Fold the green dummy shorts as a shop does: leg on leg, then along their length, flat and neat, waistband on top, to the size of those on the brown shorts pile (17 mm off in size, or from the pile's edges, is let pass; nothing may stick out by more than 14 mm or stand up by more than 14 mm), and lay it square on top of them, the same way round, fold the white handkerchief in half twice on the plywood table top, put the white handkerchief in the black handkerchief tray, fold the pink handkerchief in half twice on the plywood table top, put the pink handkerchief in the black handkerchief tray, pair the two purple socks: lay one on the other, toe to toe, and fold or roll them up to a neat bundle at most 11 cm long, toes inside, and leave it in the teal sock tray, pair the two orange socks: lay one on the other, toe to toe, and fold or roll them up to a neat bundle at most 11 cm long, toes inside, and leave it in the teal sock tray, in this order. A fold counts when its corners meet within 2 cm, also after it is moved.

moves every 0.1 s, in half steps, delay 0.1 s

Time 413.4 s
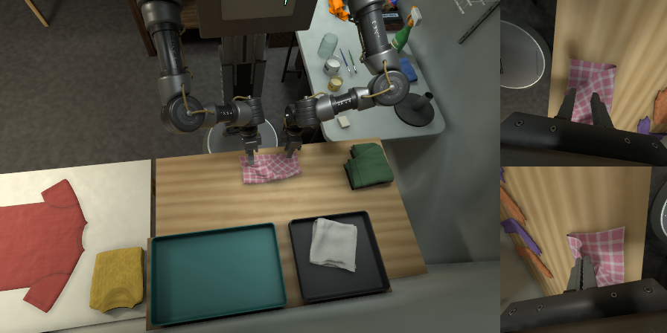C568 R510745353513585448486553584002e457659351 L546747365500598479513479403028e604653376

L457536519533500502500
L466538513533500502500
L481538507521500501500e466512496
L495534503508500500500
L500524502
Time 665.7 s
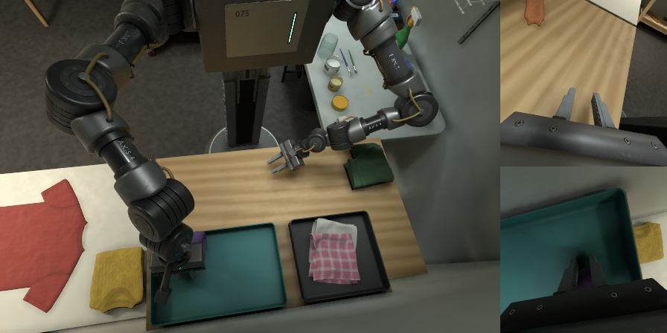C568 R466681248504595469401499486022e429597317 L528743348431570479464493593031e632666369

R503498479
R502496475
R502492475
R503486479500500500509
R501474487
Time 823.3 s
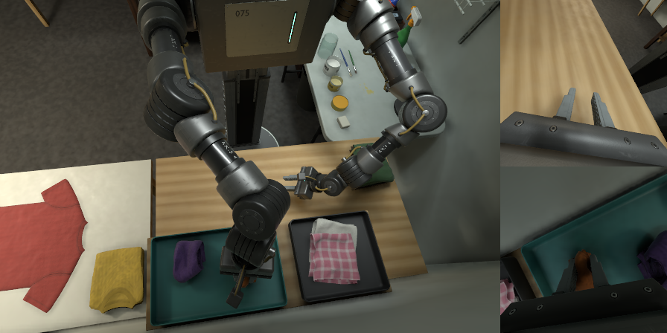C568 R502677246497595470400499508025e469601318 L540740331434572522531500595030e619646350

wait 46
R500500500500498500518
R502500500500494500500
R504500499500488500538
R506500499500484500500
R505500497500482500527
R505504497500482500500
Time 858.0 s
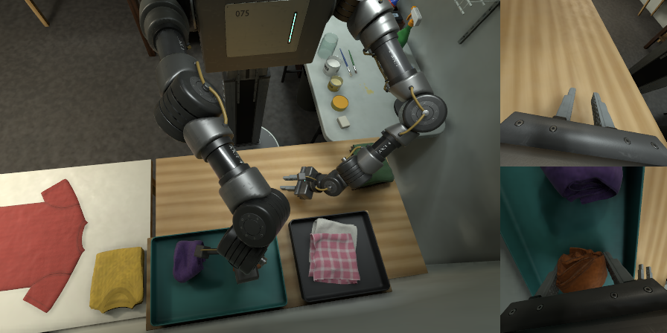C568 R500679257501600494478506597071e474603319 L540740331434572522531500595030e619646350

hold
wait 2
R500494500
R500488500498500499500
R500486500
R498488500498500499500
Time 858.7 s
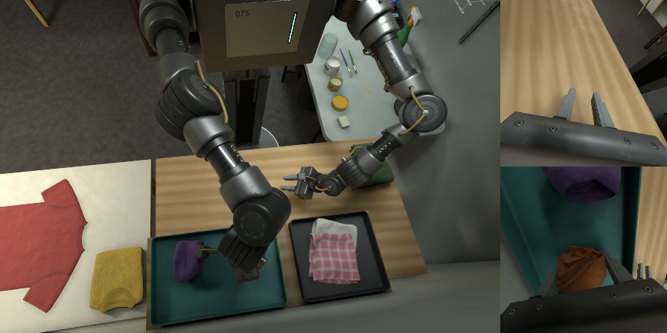C568 R501677257501600494478506597071e473602319 L540740331434572522531500595030e619646350

R500492502498500500500
R500496500
hold
hold
hold
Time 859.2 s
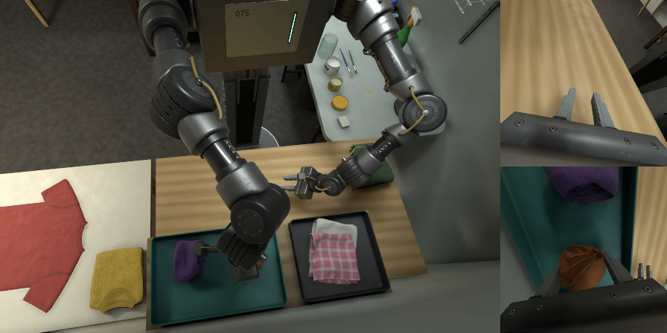C568 R500676257501600493478507597071e472601319 L540740331434572522531500595030e619646350

hold
R498504500
R500510500502500500500
R500516500
R500518500502500501503
R500516502
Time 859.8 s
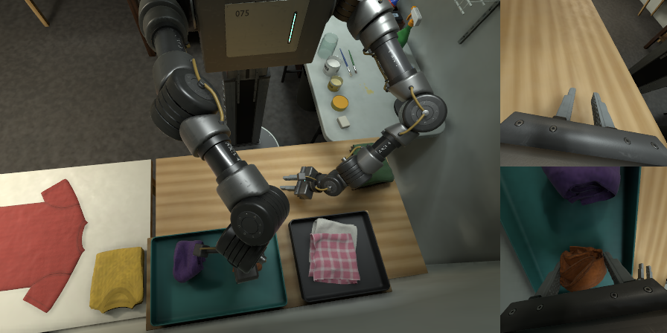C568 R500677257501600494478507597071e472602319 L540740331434572522531500595030e619646350

R500516502502500500507
R500512500
R498510500500500500506
R500504500
R500500500500500500507
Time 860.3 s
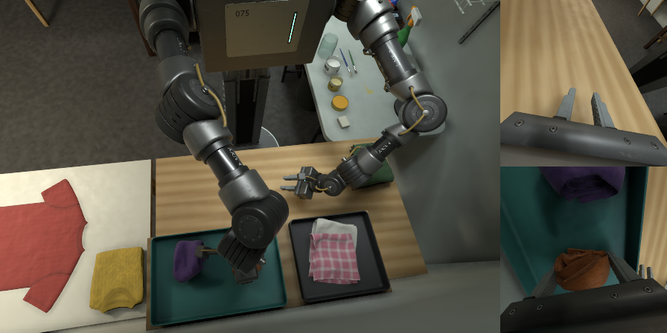C568 R500681257501600495478505597084e473605318 L540740331434572522531500595030e619646350

hold
R500498500500500500508
hold
R500500500500500500511
hold
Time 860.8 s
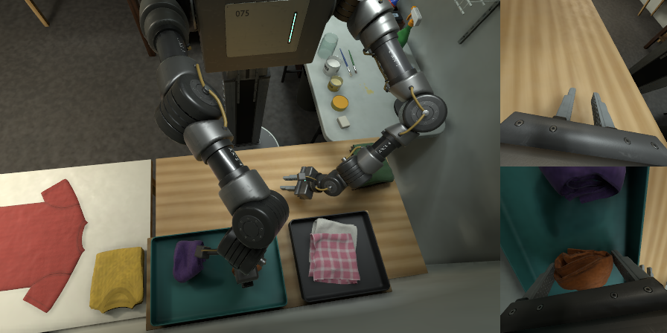C568 R500681257501600495478505597099e474605319 L540740331434572522531500595030e619646350

hold
hold
R499482502
R498466500
R498456500496500499500
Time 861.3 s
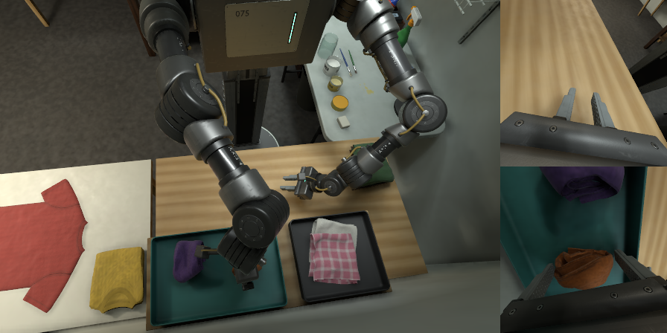C568 R500679257501600495478505597110e474604319 L540741331434572522531500595030e619646350

R501460504494498500500
R501460504491498498500
R499462504492496500500
R494458508488490501500
R491458515486484502500
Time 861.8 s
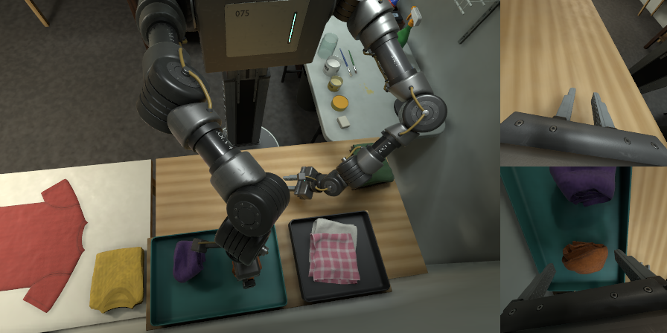C568 R500669258501599488476511596110e468596319 L540740331434572522531500595030e619646350

R489456521485482500500
R486460526485480500500
R487466528488478503500e441456513
R487472530491476504500
R490478532491474506500
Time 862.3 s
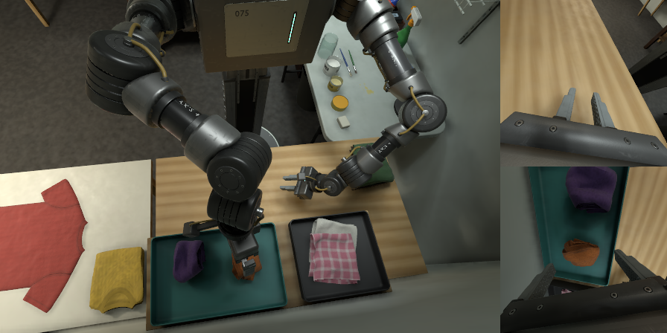C568 R497659263503597477459523588110e451584320 L540740331434572522531500595030e619646350

R488482534491474506500
R485486539491474506500
R485488539493476504500
R490494527495484503500
hold
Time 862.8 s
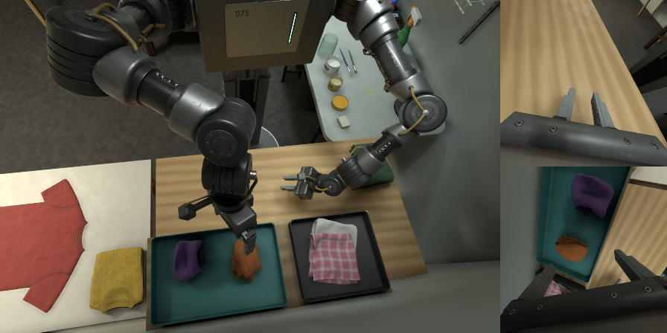C568 R494655272504595470440526576110e441578324 L540740331434572522531500595030e619646350

hold
hold
hold
L500482500496500499505
L502462500492500500515
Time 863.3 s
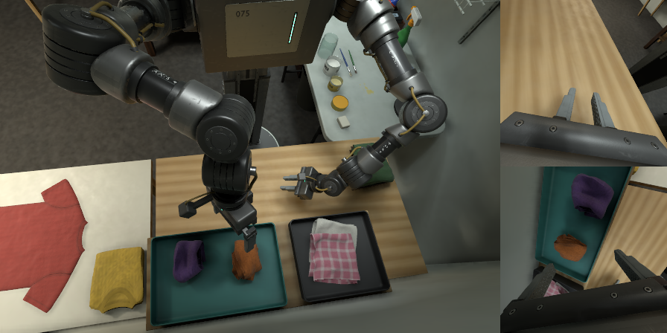C568 R494656273504595470439526575110e440577324 L540740331434572522531500595030e619646350

L506438499488498501500
L510422499485498500517
L511412495484498500500
L509410494482500501509
R498500500 L507412494483500498500
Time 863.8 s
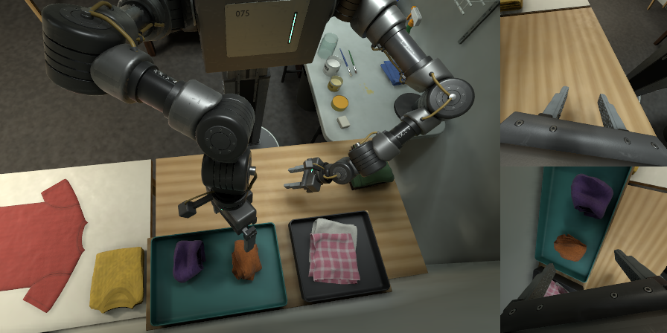C568 R494656273504595470439526575110e440577324 L542723330434574512530512595062e628636353

L506410492483500496508
L508410490481500497500
L508412490480500495507
L509412487480500495500e515432517
L509412487480500493508
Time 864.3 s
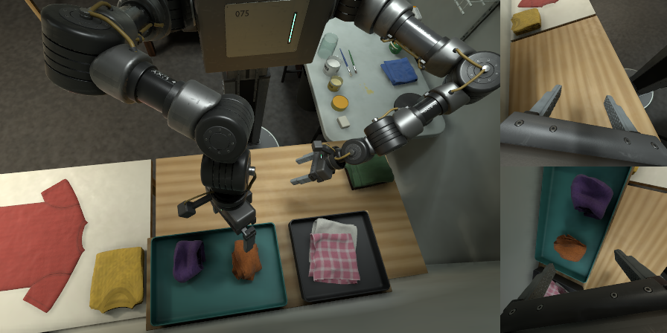C568 R494656273504595470439526575110e440577324 L544700328436577499530526592079e636620358

L509412485480500493500
L506414484480500493507
L508412482482502492500
L508412482482504492506
L508414482481504490500e492426518
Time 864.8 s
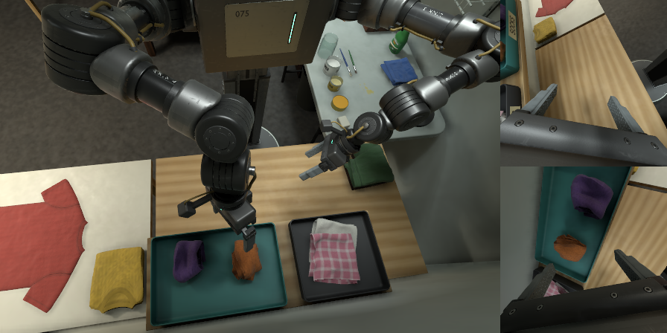C568 R494656273504595470439526575110e440577324 L546678323441579485533540585100e638604362

L510416481482504488506e488426518
L509414477482504486500
L509416477482504488503
L505430480485504491500
L506448484490502492500
